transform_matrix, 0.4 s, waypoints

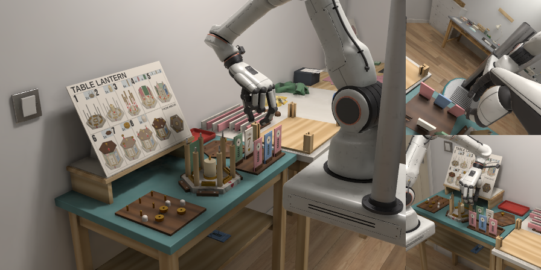R 461 -153 198, 0 0 -100, -100 -4 0, 28, tips 21 42 176, 34 91 178, 9 91 178, -14 57 94, -30 55 85. Base. Camera -338 1160 720, 58 -73 -35, -79 -61 -3
matrix: 0.041 -0.999 -0.001 0.461 -0.999 -0.041 0.001 -0.153 -0.001 0.001 -1.000 0.198; gripper: 0.028; thumb: 0.021 0.042 0.176; index: 0.034 0.091 0.178; middle: 0.009 0.091 0.178; ring: -0.014 0.057 0.094; little: -0.030 0.055 0.085
base: 0.000 0.000 0.000

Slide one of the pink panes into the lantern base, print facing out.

matrix: 0.045 -0.999 0.001 0.461 -0.999 -0.045 -0.003 -0.153 0.003 -0.001 -1.000 0.143; ring: -0.014 0.057 0.093
